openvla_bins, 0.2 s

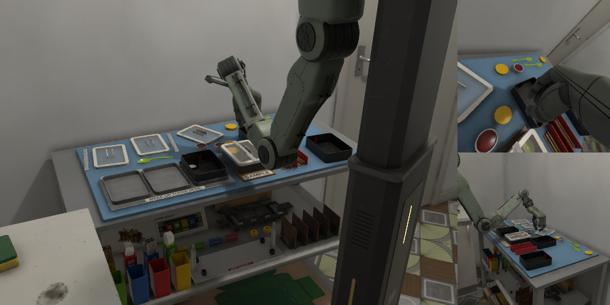R 57 -117 1724, -1 90 44, 58 -35 73, 16, tips 19 39 148, 31 74 150, 8 74 150, -14 49 80. Base. Camera 1599, 1 -89 -45

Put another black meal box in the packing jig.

149 119 144 128 154 141 36 128 128 128 128 128 128 128 128 128 128 128 128 128 128 128
